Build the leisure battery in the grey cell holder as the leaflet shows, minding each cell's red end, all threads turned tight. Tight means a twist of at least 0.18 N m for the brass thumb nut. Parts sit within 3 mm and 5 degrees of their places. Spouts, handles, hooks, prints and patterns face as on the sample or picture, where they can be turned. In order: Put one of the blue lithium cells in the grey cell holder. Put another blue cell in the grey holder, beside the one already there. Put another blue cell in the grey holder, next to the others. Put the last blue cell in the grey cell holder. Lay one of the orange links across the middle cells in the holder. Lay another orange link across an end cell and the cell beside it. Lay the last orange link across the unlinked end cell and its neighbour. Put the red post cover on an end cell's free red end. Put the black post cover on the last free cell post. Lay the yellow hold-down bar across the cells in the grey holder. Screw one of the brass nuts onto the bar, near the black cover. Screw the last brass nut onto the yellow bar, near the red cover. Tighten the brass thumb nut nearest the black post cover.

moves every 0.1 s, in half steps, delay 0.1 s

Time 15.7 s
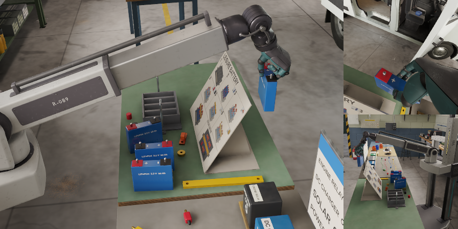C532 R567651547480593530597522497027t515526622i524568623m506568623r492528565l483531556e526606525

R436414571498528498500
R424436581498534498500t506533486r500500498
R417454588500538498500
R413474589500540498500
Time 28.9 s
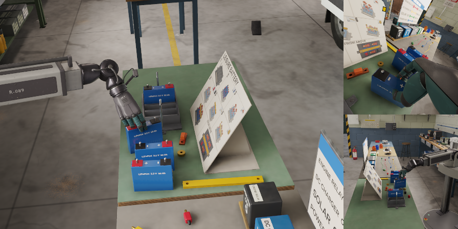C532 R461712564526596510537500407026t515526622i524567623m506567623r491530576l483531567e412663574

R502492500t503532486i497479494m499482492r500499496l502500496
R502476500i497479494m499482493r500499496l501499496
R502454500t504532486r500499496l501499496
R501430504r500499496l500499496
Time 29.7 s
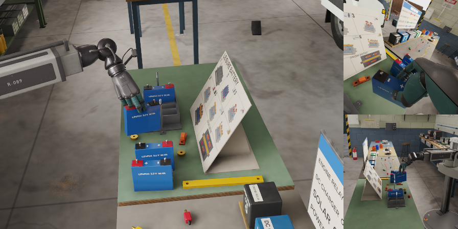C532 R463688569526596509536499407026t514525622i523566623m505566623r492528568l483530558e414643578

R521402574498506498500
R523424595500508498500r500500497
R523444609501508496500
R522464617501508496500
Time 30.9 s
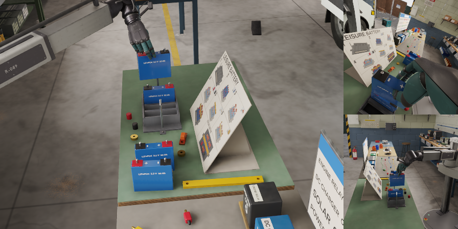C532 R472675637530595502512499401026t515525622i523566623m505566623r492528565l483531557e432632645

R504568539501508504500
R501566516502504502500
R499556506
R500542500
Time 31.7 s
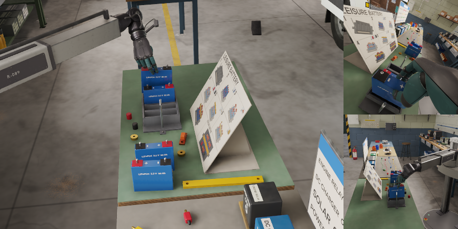C532 R473695643528596502508499400026t515525622i523566623m505566623r492528565l483531557e435648652

hold
hold
hold
R499492496
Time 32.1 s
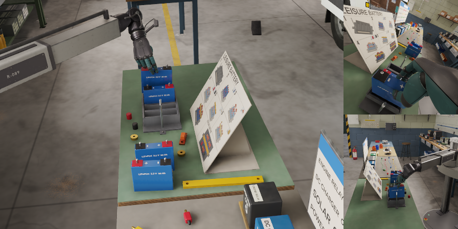C532 R473695643528596502508500400026t515525622i523566623m505566623r492528565l483531557e435648652

R499490496
hold
hold
hold
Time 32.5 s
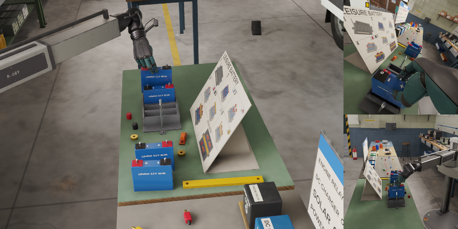C532 R472694643528596502508500400026t515525622i523566623m505566623r492528565l483531557e434648651

R503510494503500494500
R503526492506500489500
R503538492
R501540496503500496500
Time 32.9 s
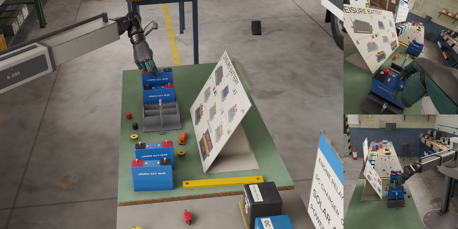C532 R473700642533594504508501400026t515525622i523566623m505566623r492528565l483531557e433653650

R500544498
R500544498
R500536498
R500526498
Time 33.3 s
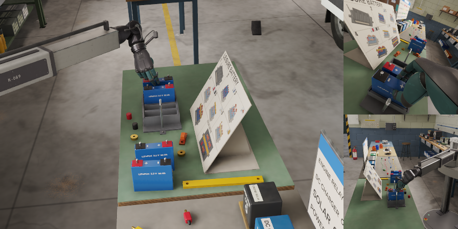C532 R473708642533594504508502400026t515525622i523566623m505566623r492528565l483531557e433659650

R498510498
R501508496i498481495m500486494r500501498
hold
hold
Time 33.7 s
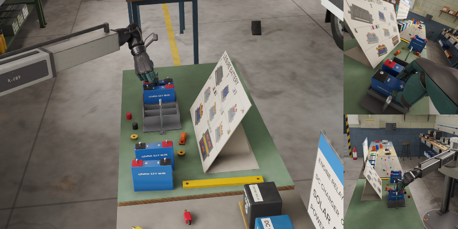C532 R473710642533594504508501400026t515524622i524565623m506565622r492528565l483531557e433662650

R503508496t501518495i498491498m499493498r500500499
R502506498500500500500t499500500i499500500m499500500r500499500
R500506498i500501500m499501500
Rt500500499i500501500m500501500
R500504498i500501500m500502500
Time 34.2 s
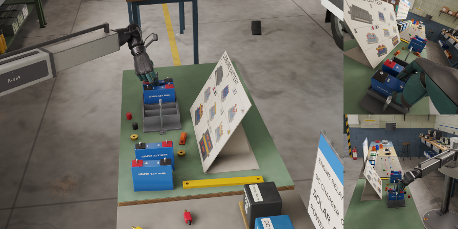C532 R473710642533594504508501400029t515521622i524566623m506565622r492527565l483531557e433663650

R501498496t500500499i500502500m500503501
R502482490500496500500t500497500i500505500m500507501r500500501
R503464478498488500500t500499500m500508501r500500503l500500502
R507454459494474501500t500497500i500507499m500511500l499500505
R510454439488462500500t500496500i500508499m500513500r499502507
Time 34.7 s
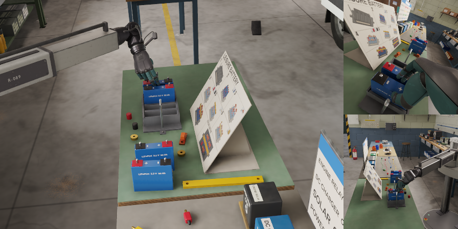C532 R473707641533594504512500401035t515519622i524570623m506569622r492527567l483531558e432660648

R511460421484450497500t500497500i500506500m500507500r499502505l500501509
R512466411482444497500t500499500m500501500r499503507l500502507
R513472405482440497500r500502505
R514478403480440497500l500501502
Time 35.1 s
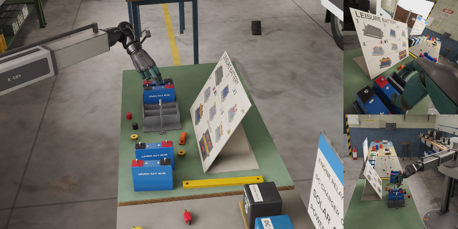C532 R475697623532595505549489413047t515516622i524578623m506579622r491530575l482532567e423654623

R512482403480440497500r500501502l500500502
R511486405480440497500l500500503
R509488404481440495500
R510490402481438495500
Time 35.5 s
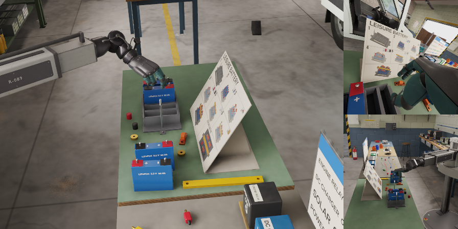C532 R477694604531595506580477444046t515517622i524578623m506578622r491531578l482532569e416653596

R508492400481438495500
R508496402481440495500
R506498402480440497500
R506500402480440497500
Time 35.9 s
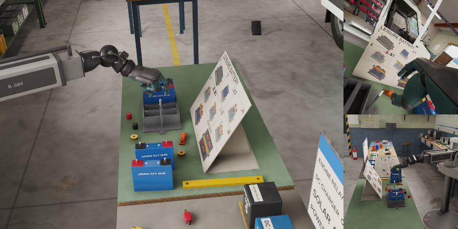C532 R478692586531595506594470482046t515517622i524578623m506578622r491532578l482532570e413653574

R504500401479440495500
R502502401479440495500
R500504401476440496500
R497504402476440496500
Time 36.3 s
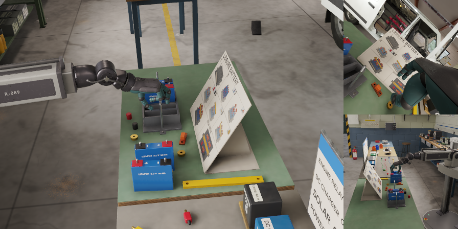C532 R479692562531595505589469532046t515517622i524578623m506578622r491532578l482532570e415653542

R495506406479438495500
R493506406479438495500
R493508406476440496500
R491510405476440498500
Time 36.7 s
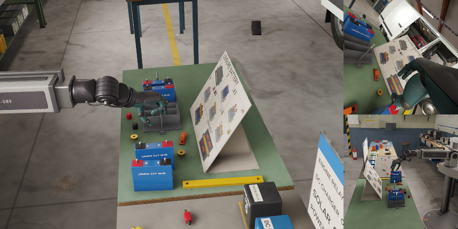C532 R477693542533594503565474571046t515517622i524578623m506578622r491532578l482532570e421653518

R490512409476440498500
R490514413476444498500
R488514423478450500500
R489514431482456501500
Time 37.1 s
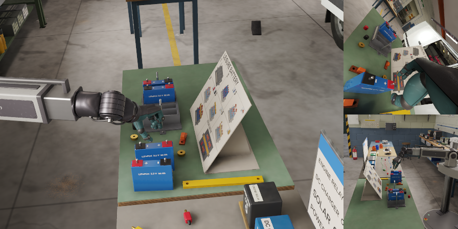C532 R474696523535594502531487594046t515517622i524578623m506578622r491532578l482532570e429651500

R491516444484462501500
R493518454486468502500
R495520467488476502500
R498518477492486501500
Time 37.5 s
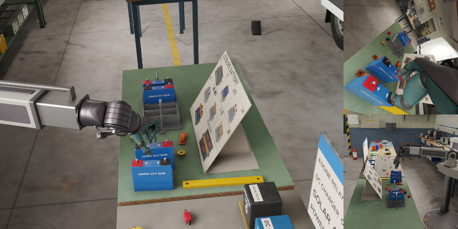C532 R472699511535594501505497600046t515517622i524578623m506578622r491532578l482532570e434652491

R500512490496492501500
hold
hold
hold
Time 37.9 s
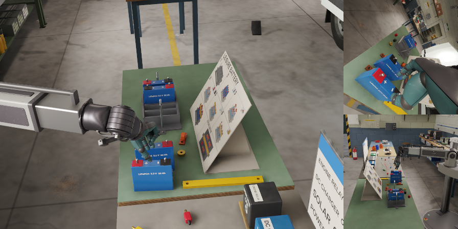C532 R472701509535594501500499600046t515517622i524578623m506578622r491532578l482532570e435653490

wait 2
R501502504
R503504505
hold
R502500502
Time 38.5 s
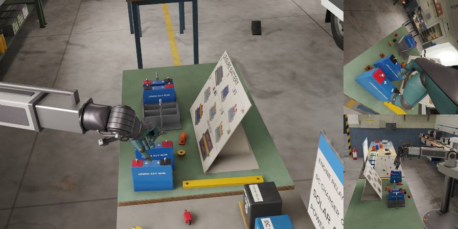C532 R472701510534594500500500600046t515517622i524578623m506578622r491532578l482532570e435653491

hold
hold
R502512500
R500528500
R500538500t500503501i500496500m500497501
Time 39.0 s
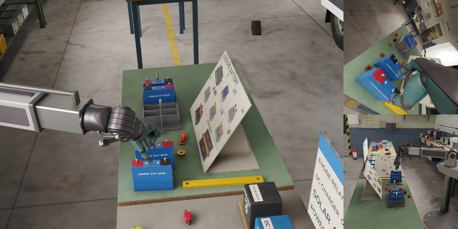C532 R472704510534594500500499600046t515517622i524578623m506578622r491532578l482532570e435655491

R500542500498500500500t500504501i500495500m500496501
R500538500t500504500i500494500m500496500
R500532500t500504500i500494500m500494500
R500520500t500504500i500494500m500494500
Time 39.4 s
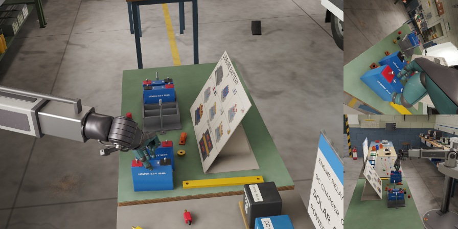C532 R472712509535594500500500600036t515521622i524571623m506573623r491532578l482532570e435662491

Rt500504500i500494500m500495500
R502500502t500505500i500498500m500494500
Rt500505500m500499500
Rt500502499i500495499m500499499
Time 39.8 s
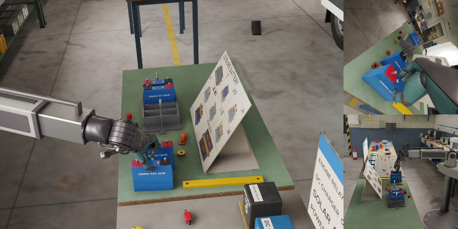C532 R472713509535594500500500600029t515524623i524569623m506569624r491532578l482532570e435662491

Rt501515495i499488498m500492497r500499497l501500499
Rt503527489i498482496m499485494r500499496l501499496
Rt504534485i497479494m499482492r500499496
R502496500m499483493r500499496l501499496
R502482500i497478494r500499496l502500496
R502460502r500499496
R501432508r500499496l501500496
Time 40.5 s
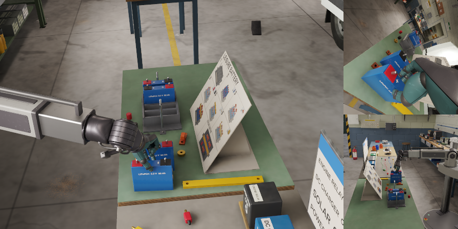C532 R472711509534594500500500600026t516526622i525567623m506567623r492530573l483531563e435660491

R498402514t503534485i496479494r500499496l500499496
R498384528
R499378546r500499496l500500497
R501388571500498500500
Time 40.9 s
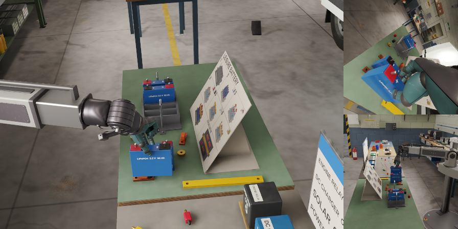C532 R472692513534594499500500600026t516525622i524567623m506567623r492529569l483530559e435643495

R501402593500496500500r500500496
R500424611
R500444624500496500500
R501460630t502534484r500500497
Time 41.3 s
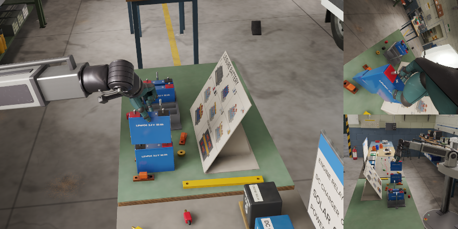C532 R472676530534594499499501600026t516525622i524567623m506566623r492528566l483531557e435631508

R501472632500496498500
R501480632500496498500
R499486634502496498500
R501492632502496498500
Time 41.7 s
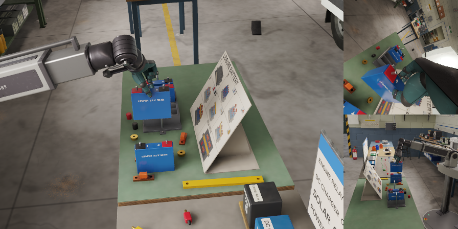C532 R473670561534594500496502600026t516526622i524567623m506567623r492528565l483531557e436626536

R503498632502496498500
R505504632
R505510631502498498500
R506520627502496498500
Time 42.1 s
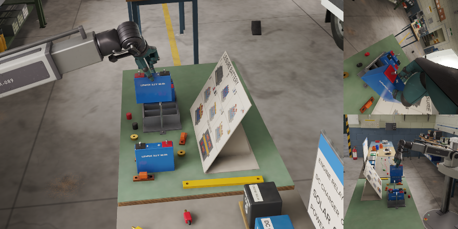C532 R474671588534594501494502600026t515526622i524567623m506567623r492528565l483531557e438628559

R507532621
R508546603
R507558580502500500500
R506562554
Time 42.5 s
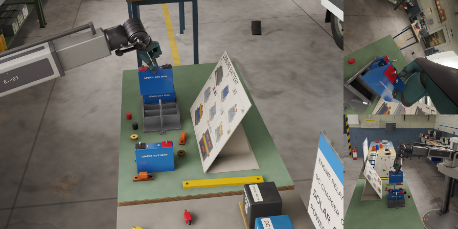C532 R475678610535594502492501600026t515526622i524567623m506567623r492528565l483531557e440633574

R503560531
R502550512
R500540502
R500522500
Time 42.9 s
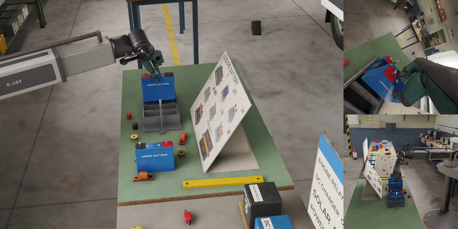C532 R476693619534594502492501600026t515526622i524567623m506567623r492528565l483531557e441646581

hold
hold
hold
hold
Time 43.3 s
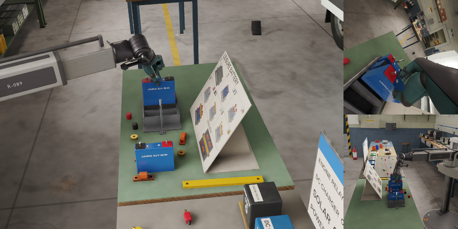C532 R476695619534594502492501600026t515526622i524567623m506567623r492528565l483531557e441648581

R498492498
hold
R497490495
hold
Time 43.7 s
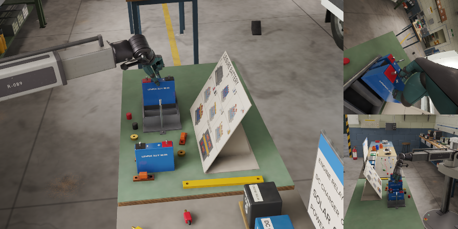C532 R476695619535594502492501600026t515526622i524567623m506567623r492528565l483531557e441648581

R497490495
hold
hold
R500506498502498498500
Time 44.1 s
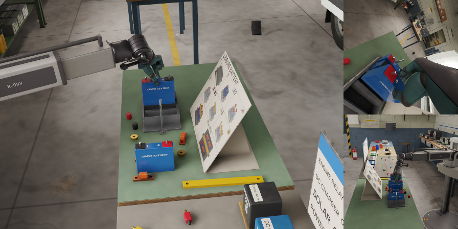C532 R476695618535594502492501600026t515526622i524567623m506567623r492528565l483531557e440647581

R502522498503496496500
R500536498503498496500
R500542498
R498542498
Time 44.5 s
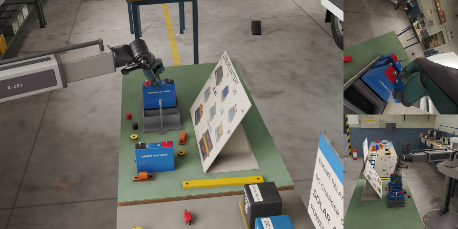C532 R476702618536593504491499600026t515526622i524567623m506567623r492528565l483531557e440654580

R500542498t501533485
R500534498
R498524498
R498508498
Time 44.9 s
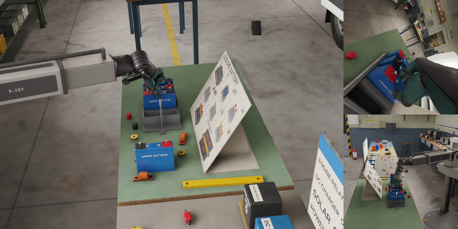C532 R476710618536593504491499600026t515526622i524567623m506567623r492528565l483531557e441661580

hold
hold
R500508498t501518494i499489497m500491497r500500499
R500506498t500499500i499500500m500499500r500499500l501500500
Ri500501500m500501500r499500500l500500499
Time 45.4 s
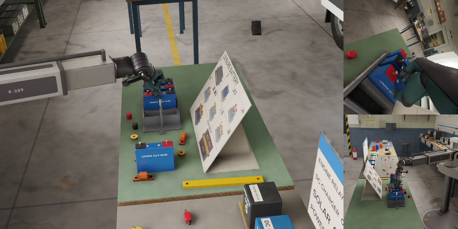C532 R476711618537593504491499600026t514526622i524567623m505567623r492528565l483531557e440662580

Rr500500499l499500500
R500502498t500500499i500501500m500501500r500501500l500500501
R500496498t500499500l500500501
R499480494t500496500i500504500m500505500r500500501l501500501
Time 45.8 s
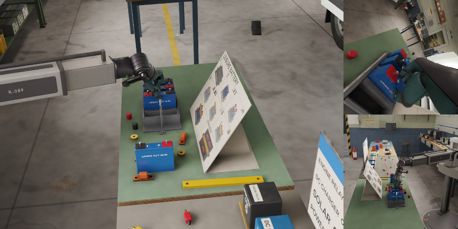C532 R476711618536593504491499600031t514524622i524570624m505569623r492528565l483531556e440662580

R498462488t501498500i500504499m500504499r500500503l500500504
R493448468t501496500i500507499m500507499r499501505l500499505
R488444447t501495500i500508499m501507500r500501505l500501509
R483450418500500502500i500505500m501505500l500501505
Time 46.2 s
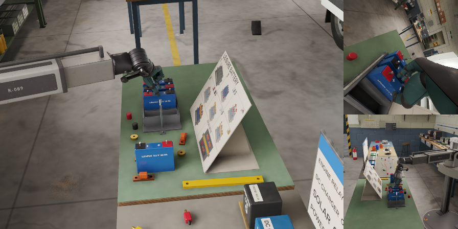C532 R475703614536593504491499600040t515520622i524576623m505576623r492529569l483530561e438654575

R482458398i500501500m501501500r500501503l500501503
R486472384499500504500m500499500r499501503l500501502
R491484381r499501503l500501503
R497494378500500502500r500501503
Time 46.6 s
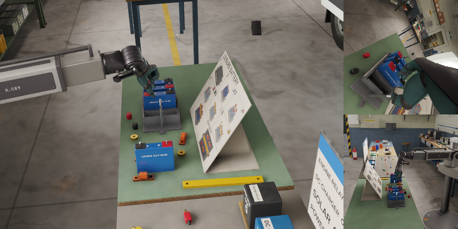C532 R471695596536593505491499600047t515517622i524579623m506579623r492530573l482531565e435649561

R504500375r500501503l500501502
R508506376498502500500l500501502
R510508376498502498500l500500504
R509508382498502498500r500500501l500500503
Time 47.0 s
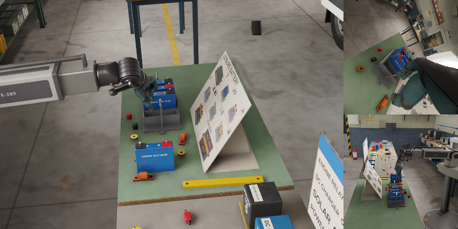C532 R471695570535593505491498600047t515516622i524579623m506578623r491531577l482532568e434648539

R508510388498502498500t500501500l500500501
R508512400496502497500l500500501
R508512412496502497500
R505512428498502498500
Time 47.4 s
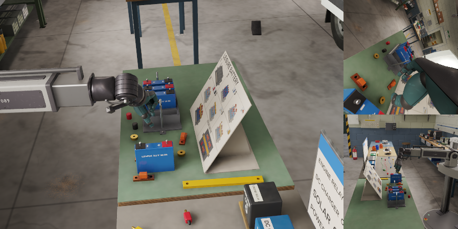C532 R472697545538592504492499600046t515517622i524579623m506578623r491531578l482532570e434650517

R505514442
R505518458498502500500
R504518474498502500500
R502512488
